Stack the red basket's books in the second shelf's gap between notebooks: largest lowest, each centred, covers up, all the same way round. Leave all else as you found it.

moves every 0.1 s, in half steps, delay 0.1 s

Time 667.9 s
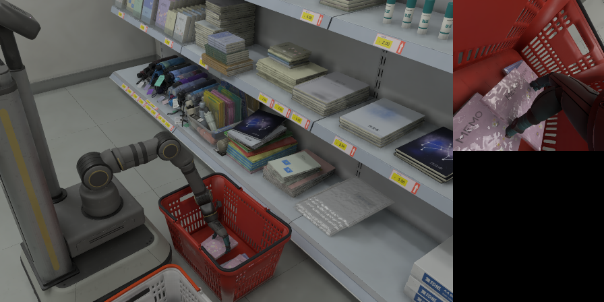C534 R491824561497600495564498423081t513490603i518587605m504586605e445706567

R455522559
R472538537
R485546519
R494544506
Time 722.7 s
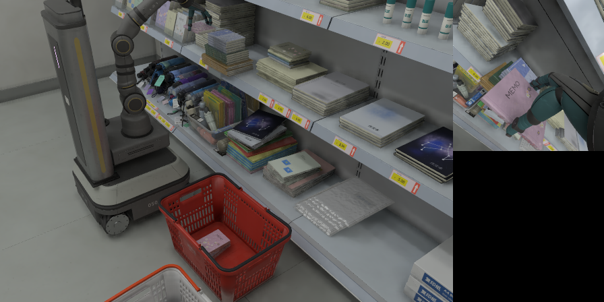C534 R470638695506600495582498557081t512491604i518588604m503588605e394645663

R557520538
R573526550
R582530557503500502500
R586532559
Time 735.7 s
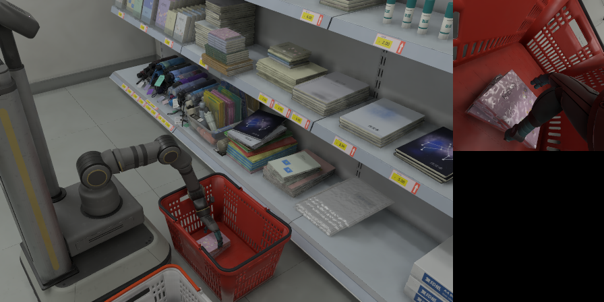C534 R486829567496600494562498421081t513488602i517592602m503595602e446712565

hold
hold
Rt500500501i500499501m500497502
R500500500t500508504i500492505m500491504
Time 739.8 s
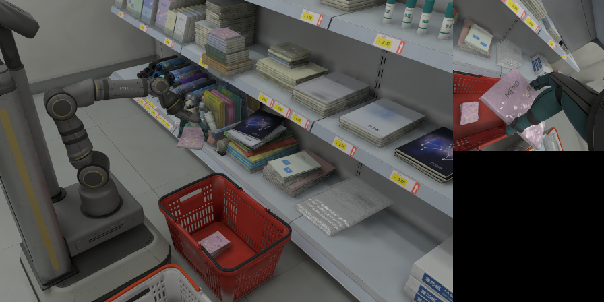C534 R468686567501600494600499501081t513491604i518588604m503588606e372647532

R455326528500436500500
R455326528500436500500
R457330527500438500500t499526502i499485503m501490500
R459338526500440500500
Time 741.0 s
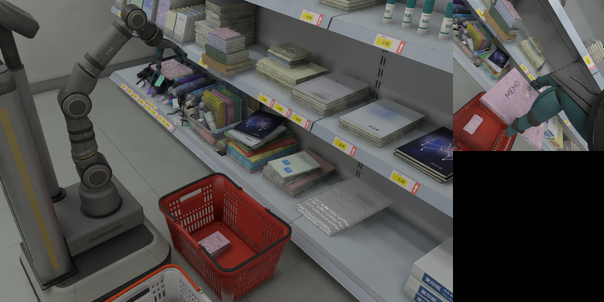C534 R455635575506600496579498561081t512491604i517588604m504588605e385645533

hold
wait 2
B501506500
B501516499
B502529497
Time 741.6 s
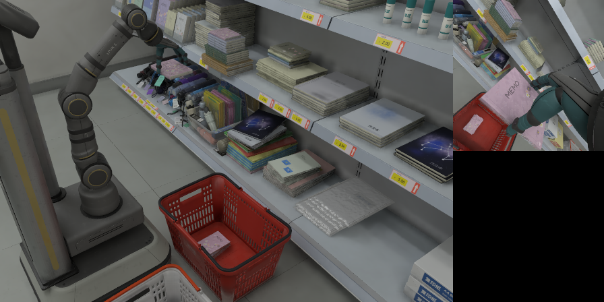C534 R454635576506600496579498561081t512491604i517588604m504588605e384645535

B503540496
B505549496
B505557496
B506563495
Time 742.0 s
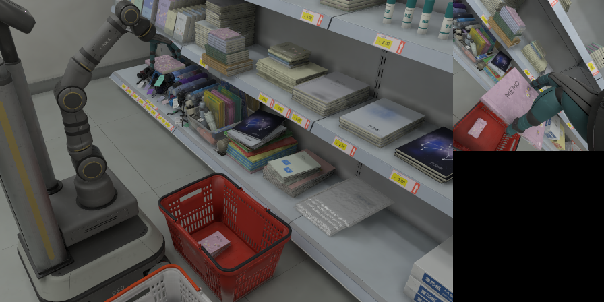C534 R445635591506600496580498560081t512491604i517588604m504588605e373645551

Rt502525503 B506566495
B506567494
B506567494
B506564495
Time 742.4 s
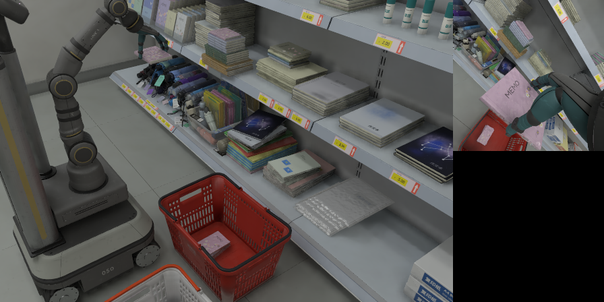C534 R430635613506600496581498559081t513491604i517588604m504588605e358645575

B505559496
B504551496
R501500498 B504542496
B503531497
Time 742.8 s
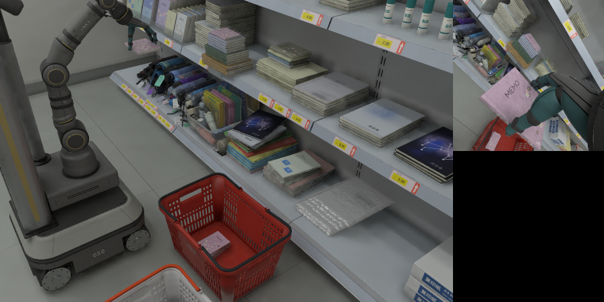C534 R417635634506600496582498558081t514491604i517588604m504588605e347645594

B502520498
B501509499
B506503500
B516502500
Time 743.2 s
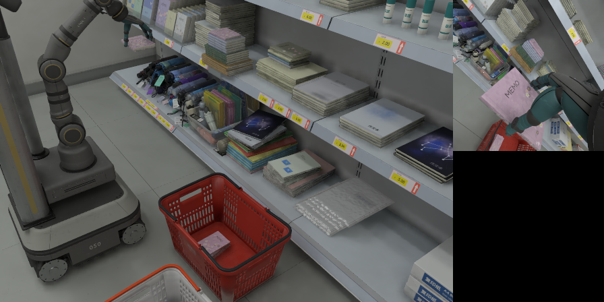C534 R415635638506600496582497557081t514491604i517588604m504588605e345645599

B528504500
Rt499526503 B539506500
B548508500
B556510500
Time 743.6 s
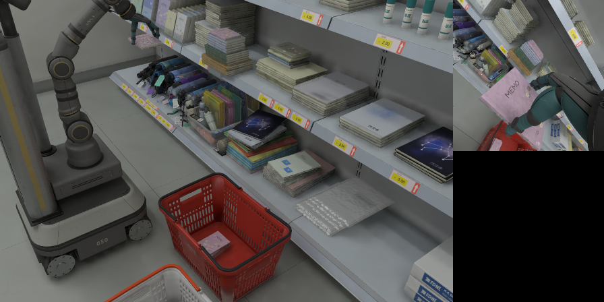C534 R424635647506600496582498557081t513491604i517588604m504588605e356645610

B561511500
B565512500
B567512500
B567511500
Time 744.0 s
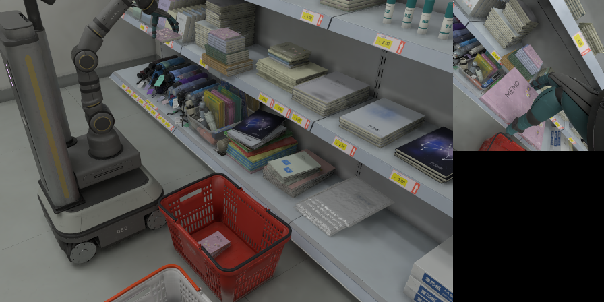C534 R443635666506600496582498557081t513491604i517588604m504588605e375645630

B564510499
B559510499
B552509500
B543508500
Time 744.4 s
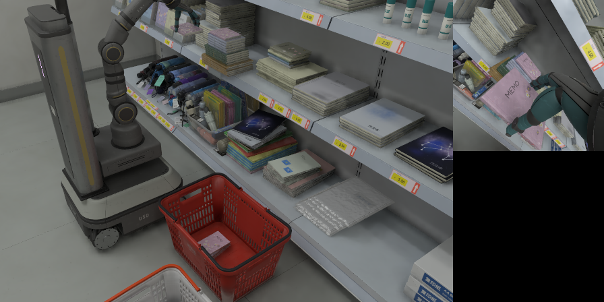C534 R464635687506600496582498557081t513491604i517588604m504588605e393645648

B533506500
B522504500
B510501500
hold
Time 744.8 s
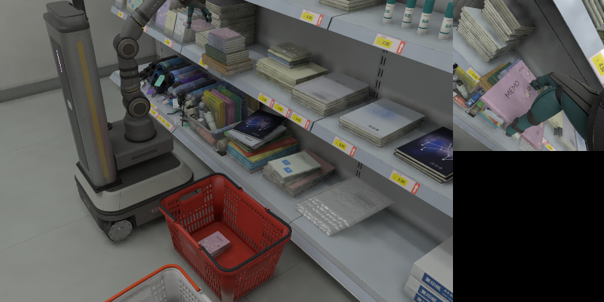C534 R471635695506600496582498557081t513491604i517588604m504588605e400645655

hold
hold
hold
R516506512
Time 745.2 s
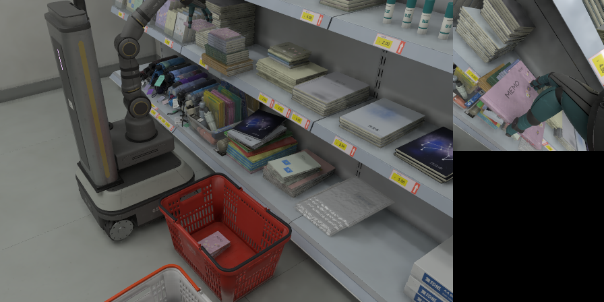C534 R471635694506600496582498557081t513491604i517588604m504588605e400645655

R534512525
R556520539
R573526549501498503500
R582530557
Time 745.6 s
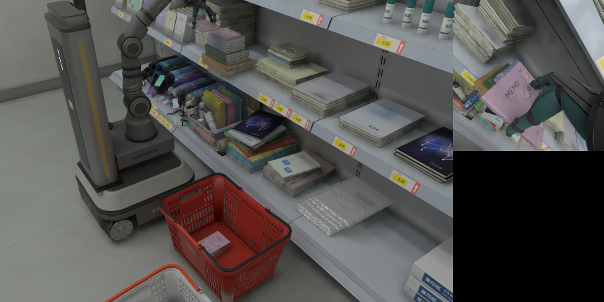C534 R479638700505600496582498558081t513491604i517588604m504588605e405645658

R586532559
R577528554
R567526548
R556522539
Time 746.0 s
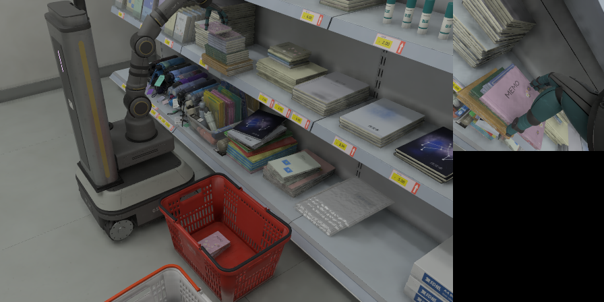C534 R491643709504600496582499558081t513491604i517588604m504588605e417647664

R547520534
R541518529
R535518523
R525518517
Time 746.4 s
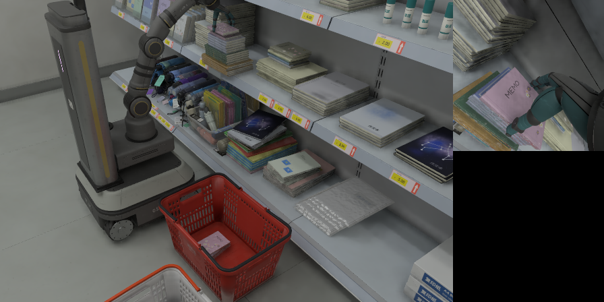C534 R497646713504600496581499558081t513491604i517588604m504588605e423650668

R516518509502500501500t500519503i500489503m500492501
Rt500506501i500496501m500497500
Rt500499500i500500499m500501500
R500502500t500499500i500501499m500501500
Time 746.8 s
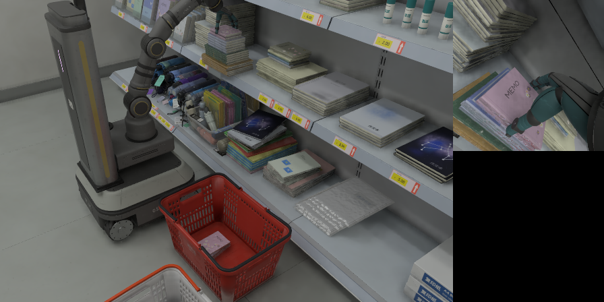C534 R499648714504600497581499558081t513490603i518589604m503588605e424650668

Rt500499500i500502499m500502500
Rt500499500i500503499m500503499
Rt500496498i500506497m500505497
Rt500491495i500510494m500508495
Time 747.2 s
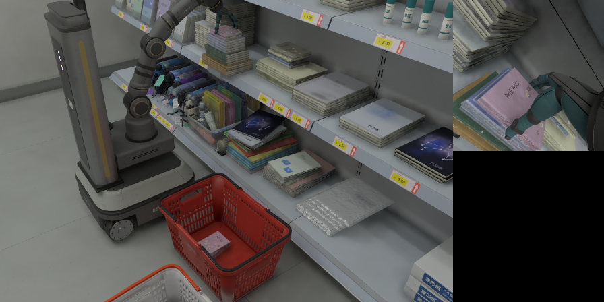C534 R498648714504600497581499558081t513488603i518592602m503592604e423650668

Rt500493496i500507496
Ri500503498m500504498
R501498498501500498500i500499501
R496488495505500491500
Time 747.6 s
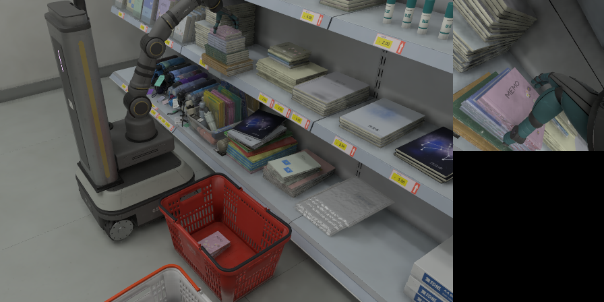C534 R498648714504600497581498558081t512481599i518598599m503598600e423650668

R489476491509500484500
R473470479511500485500
R455468467
R433468452501500498500
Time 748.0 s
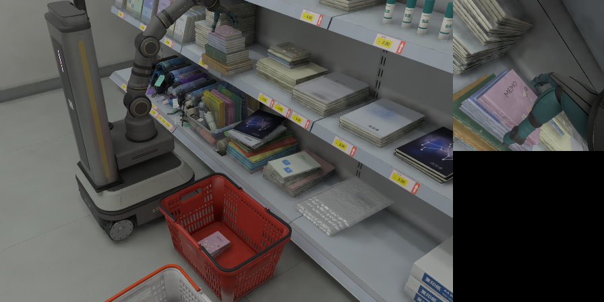C534 R495644712511599502581490558081t513481599i518598599m503598600e416647663

R416466442497500505500
R406464434493500508500
R405464433494500510500
R415470439492500509500
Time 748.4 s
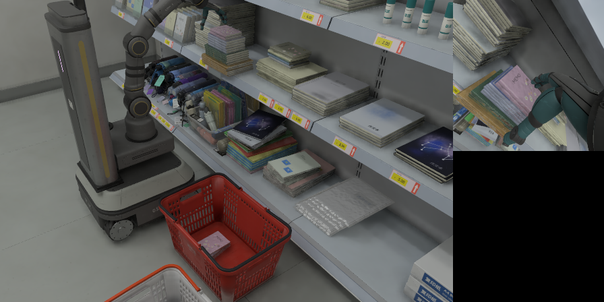C534 R481639702508600500581493558081t513481599i518597599m503598600e406645658

R430474450494500510500
R455484467
hold
hold
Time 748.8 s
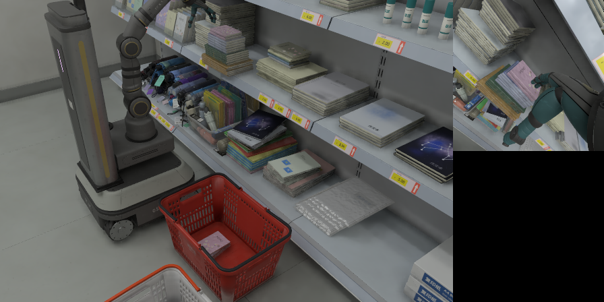C534 R472636696504600497581498558081t513481599i518597599m503598600e401645656

hold
hold
R502500501
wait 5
B498499500
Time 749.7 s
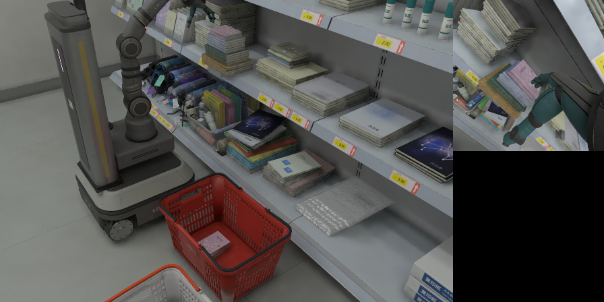C534 R472636696504600497581499558081t513481599i518597599m503598600e402645656

B490498501
R503500499 B480496502
B469493503
B459490503
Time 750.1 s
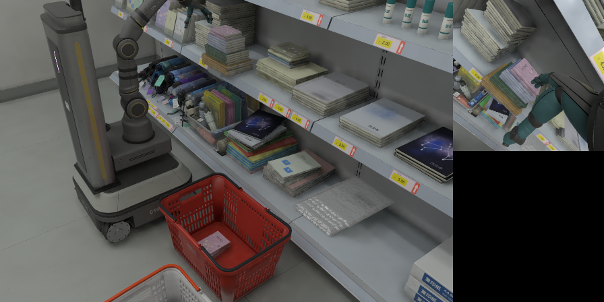C534 R465636689504600497581499559081t513481599i518597599m503598600e397645650

B451488504
B444487505
B439486506
B435485506
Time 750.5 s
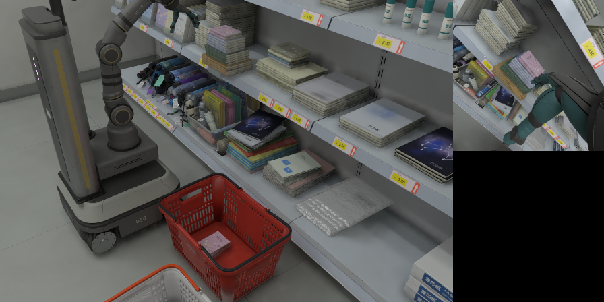C534 R451636674504600497580499560081t513481599i518597599m503598600e381645632

B433484506
B432484506
B434485506
B438486505
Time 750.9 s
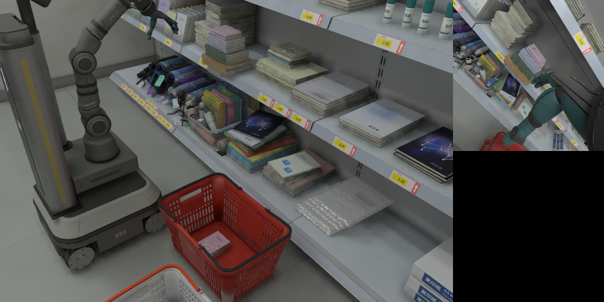C534 R429636650504600497579498561081t513481599i518597599m503598600e362645610

B444487505
B451488505
B459490504
B468493503
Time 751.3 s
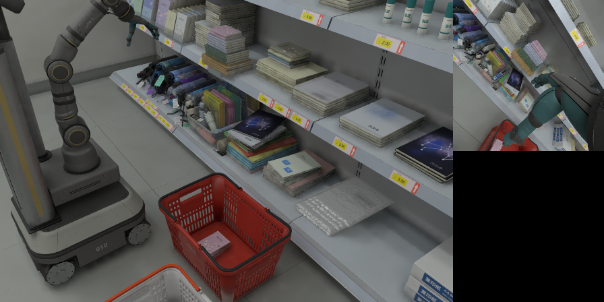C534 R416636635504600497578498562081t513481599i518597599m503598600e348645593

B479495502
B490498501
hold
hold
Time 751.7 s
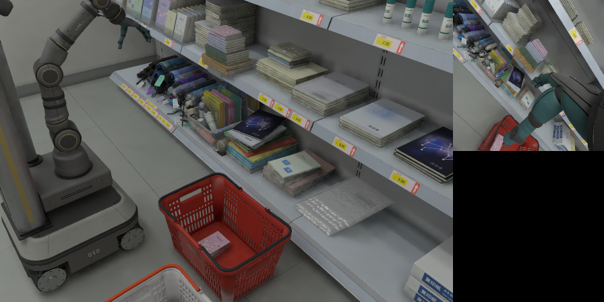C534 R413636633504600497578499562081t513481599i518597599m503598600e345645589

hold
hold
hold
B500496500
B500486500
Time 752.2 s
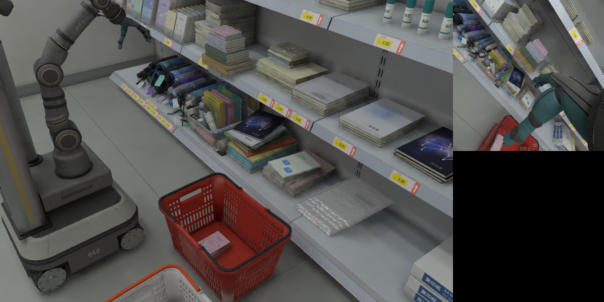C534 R413636633504600497578498562081t513481599i518597599m503598600e345645589

B500474500
B500462499
B499451499
B499443499
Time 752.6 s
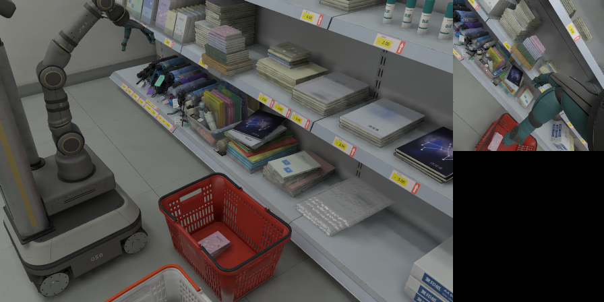C534 R421636623504600497578499562081t513481599i518597599m503598600e354645577

B499437499
B500434499
B500433499
B500436498
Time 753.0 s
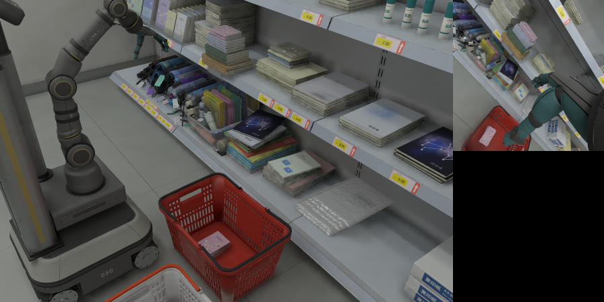C534 R437636602504600497578498562081t513481599i518597599m503598600e371645556

B499440498
B499447499
B500455500
B500466500
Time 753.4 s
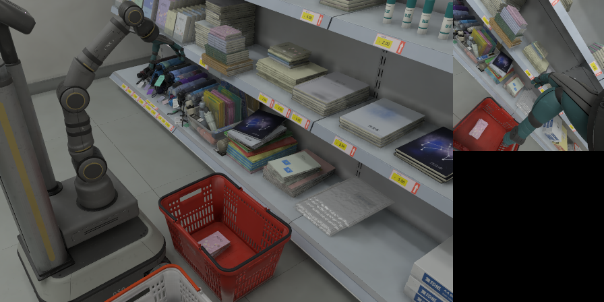C534 R452636582504600497579498562081t513481599i518597599m503598600e385645537

B500479499
B500491500
hold
hold
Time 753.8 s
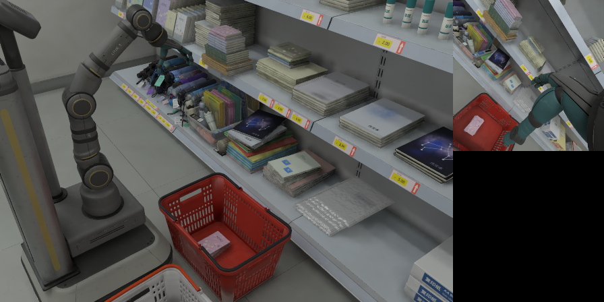C534 R457636576504600497579498562081t513481599i518597599m503598600e389645533

hold
hold
R509530494500512500500t500499499i500501499m500501499
R516564489500522500500
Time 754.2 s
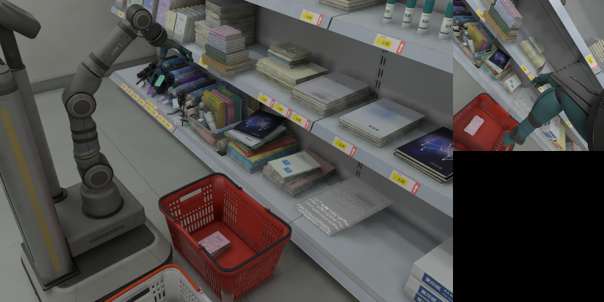C534 R458638576504600497580499560081t513480598i518598599m503599600e388645533

R525598483500534500500
R529618481500542500500
R534638477499550502500
R538652474499556502500
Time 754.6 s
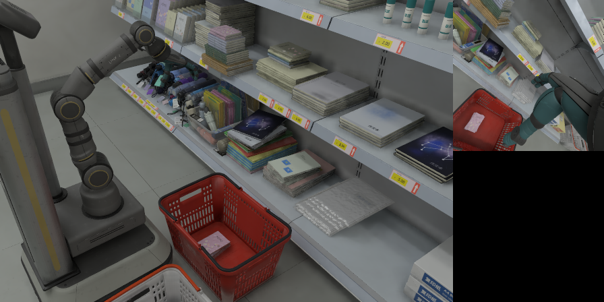C534 R462653573503600496590499543081t513480598i518598598m503599599e379646528

R540664471497560501500
R540668471497560501500
R541670469498560499500
R541670469500560500500
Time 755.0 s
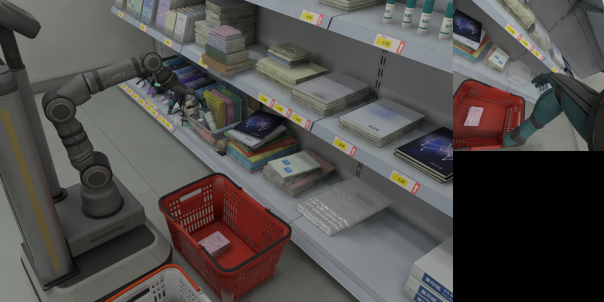C534 R468679569501600495599500511081t513480598i518598598m503599599e374647529

R541670469500562500500
R541670469499562502500
R540670471499562502500
R540668471500560500500
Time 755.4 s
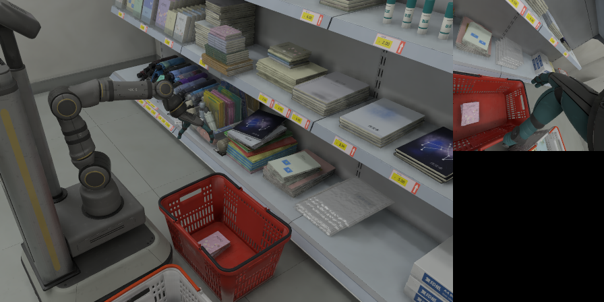C534 R475710564498600494596501474081t513480598i518598598m503599599e381646534

R540668471500560500500
R539668473500560500500
R538670474500558500500
R536670478499556497500
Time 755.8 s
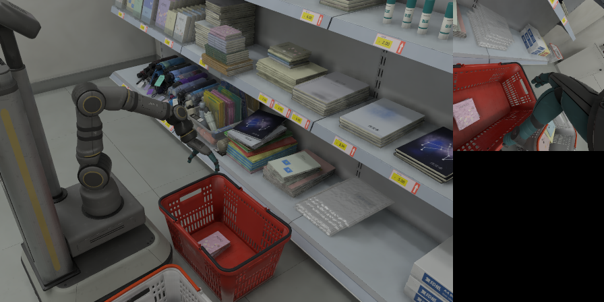C534 R481736559495600495583501444081t513480598i518598598m503599599e401646538

R533672486499548497500
R527674491499542497500
R522676500498534499500
R515676507498528499500e622600550
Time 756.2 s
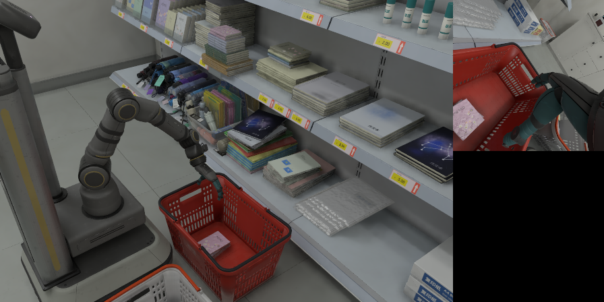C534 R485760558495600495570500428081t513480598i518598598m503599599e424656545

R509676515498518499500e606610554
R504674524499512497500e590620556
R500674529e575628560
R497670531e559632560
